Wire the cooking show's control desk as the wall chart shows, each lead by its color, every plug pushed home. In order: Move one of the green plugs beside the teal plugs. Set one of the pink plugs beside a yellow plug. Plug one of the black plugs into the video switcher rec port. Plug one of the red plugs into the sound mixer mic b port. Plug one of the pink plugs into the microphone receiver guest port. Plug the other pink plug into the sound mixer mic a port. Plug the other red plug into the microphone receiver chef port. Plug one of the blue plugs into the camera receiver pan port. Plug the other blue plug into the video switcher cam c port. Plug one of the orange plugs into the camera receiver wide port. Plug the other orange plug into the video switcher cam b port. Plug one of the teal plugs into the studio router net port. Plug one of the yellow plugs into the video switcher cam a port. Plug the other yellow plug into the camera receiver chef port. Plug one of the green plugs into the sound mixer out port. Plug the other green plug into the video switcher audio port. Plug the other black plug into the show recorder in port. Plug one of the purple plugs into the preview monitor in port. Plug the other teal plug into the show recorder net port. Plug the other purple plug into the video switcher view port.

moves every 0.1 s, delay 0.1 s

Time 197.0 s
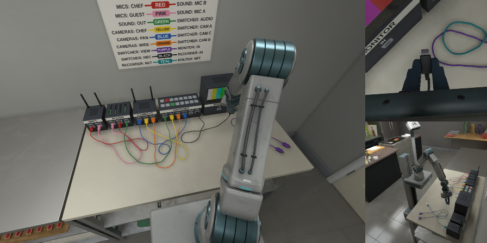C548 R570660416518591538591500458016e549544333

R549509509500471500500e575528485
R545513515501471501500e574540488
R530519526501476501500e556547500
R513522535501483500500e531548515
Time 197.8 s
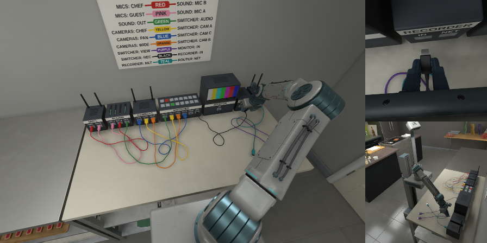C548 R593672433492590542598500518016e589573334

hold
R500500500
hold
R500501502
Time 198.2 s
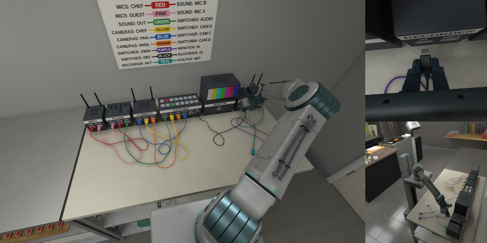C548 R593672435492590542598500519016e589574335

R499501505500499500500
R498501506
R499500506
R499499505
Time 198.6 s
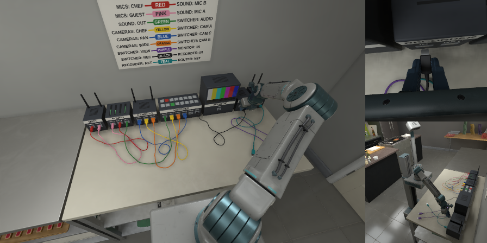C548 R592673437491590542598500520016e589575336

R499500505
R499500506
R498500508
R498500511
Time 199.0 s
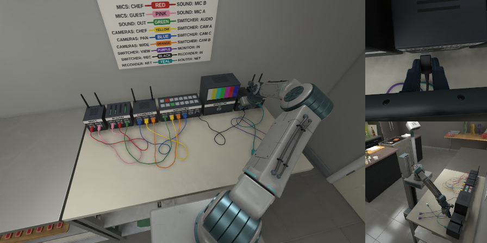C548 R592672439491591542598500520016e588577338

R498500513
R498500512
R498500509502500499500
R499500505
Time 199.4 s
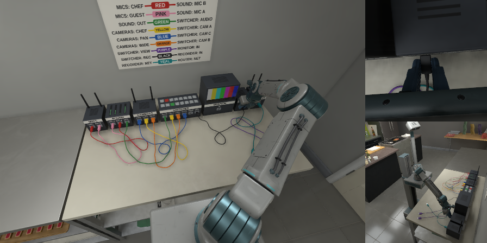C548 R591672441491591540598500520016e587578340

R500500500
R500500498
hold
R500500499
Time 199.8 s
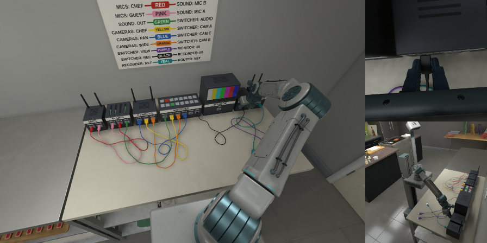C548 R592672440492590542598499520016e587577338

R500500499
R500500499500500501515
R500500499500500501510
hold
hold
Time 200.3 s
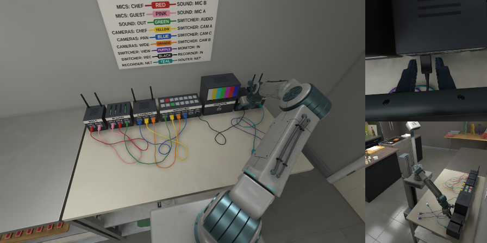C548 R592673440492590542598500520026e588577338

hold
R501493496
R502484492500501500503
R504479487500507500500
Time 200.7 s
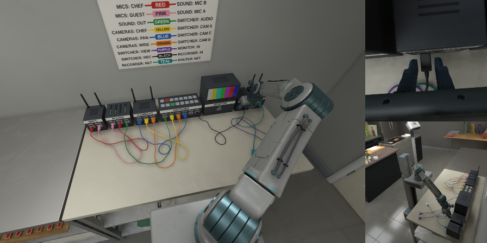C548 R592671438492590542598500520026e588576337

R506479482500514500505
R507482480500518500500
R509485479499521500500
R510489479499523500500
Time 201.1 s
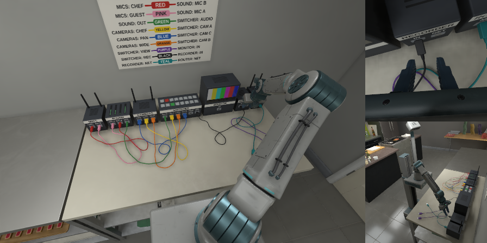C548 R595662431501590543600500498032e583564332

R510490477500525499504
R511491474500527500500
R511493472500528500500
R513496471499528500500
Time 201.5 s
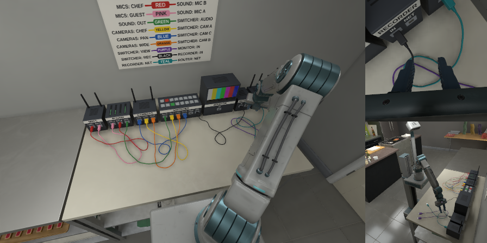C548 R600658420517590540592500460036e571552331

R513498471499529500500
R513499470499530500500
R513500470500530499500
R513501470500529499500
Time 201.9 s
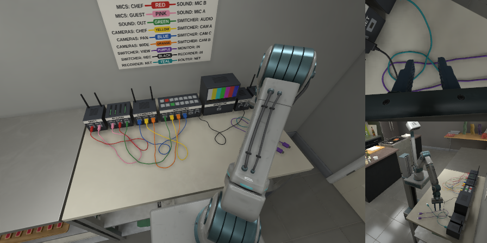C548 R606657407532591528566500425036e557547333

R513502470500529500500
R513502469499529500500e484503508
R513503469499529500500e487504508
R513503470499530499500e490506509
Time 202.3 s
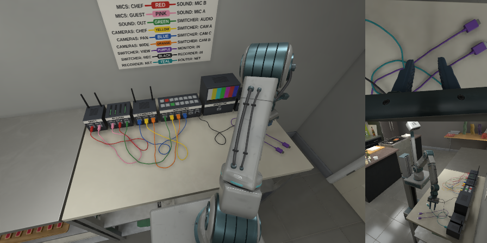C548 R612658394540591512528500404036e547546336

R513503470500530499500e493507509
R513503470500529500500e495508509
R513504470500529500500e499510509
R513506472500529500500
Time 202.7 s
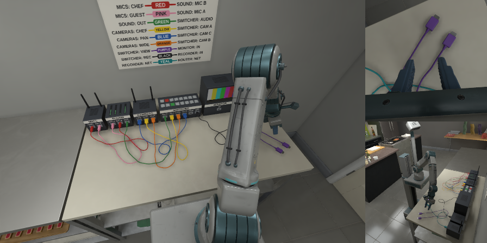C548 R617660381542591493483500401036e544549340

R512507473500529500500
R511510478500528500500
R509514484500526500500
R506515490499520500500
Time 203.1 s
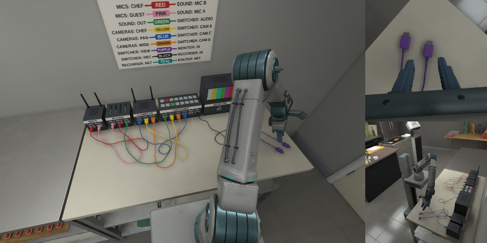C548 R623664371535591477444500417036e546554344

R503512495499513500500
R501507498500507500500
hold
hold
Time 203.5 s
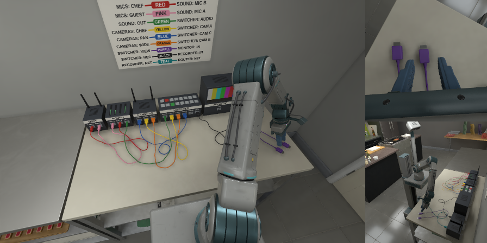C548 R624668369530591470430500429036e549561348

hold
R502507499500500500497
R504515498
R506524498500499500500
R507528498
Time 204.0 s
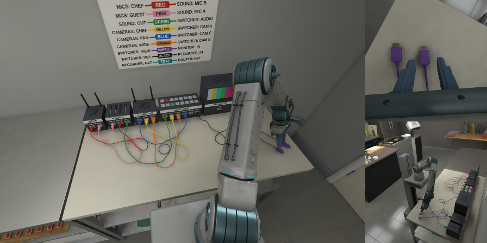C548 R625671368530591470430500429033e550563349

R505525497
R503519497
R501511499
R500506500
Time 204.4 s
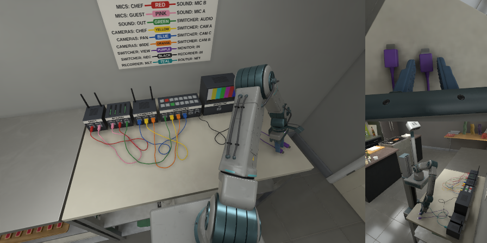C548 R627682367530591470430500428033e553569352

R500502500
hold
R500500500500499500467
hold
